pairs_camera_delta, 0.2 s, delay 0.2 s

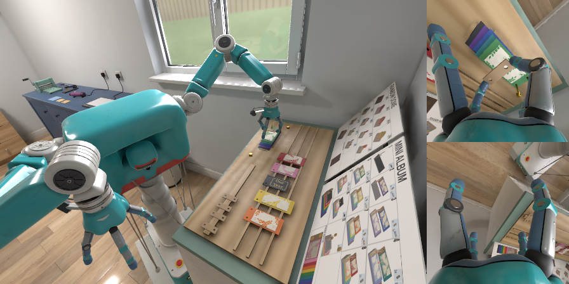R -205 216 452, 12 82 56, 79 -41 45, 126, tips 0 -73 123, 72 0 123, 0 72 123, -72 0 123. L 279 -64 984, 12 82 56, -83 -22 51, 55, tips 0 35 123, 92 0 112, 0 -34 123, -90 0 114. Base. Camera 611, -13 -82 -56

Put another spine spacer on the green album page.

R: position x=+0 y=+0 z=+0 | L: position x=+46 y=-46 z=+60 rotation rx=+0.2 ry=+0.1 rz=+0.0 grip=-15 thumb thumb_x=+0 thumb_y=-3 thumb_z=-1 index index_x=+0 index_y=+0 index_z=+0 middle middle_x=+0 middle_y=+3 middle_z=-1 ring ring_x=-2 ring_y=+0 ring_z=-2 | base forward=+0 left=+0 turn_left=+0.0
